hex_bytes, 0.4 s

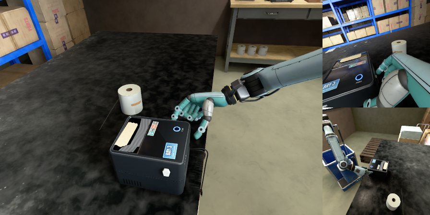R 61 456 505, -53 67 -52, -74 -6 67, 52, tips 18 8 148, 18 103 149, 7 52 89, -12 48 79, -25 47 71. Camera 585, -3 59 80, 100 4 0

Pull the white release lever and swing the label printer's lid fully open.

7FA8028348008008008AC800800800800800800800800800800800800800800800
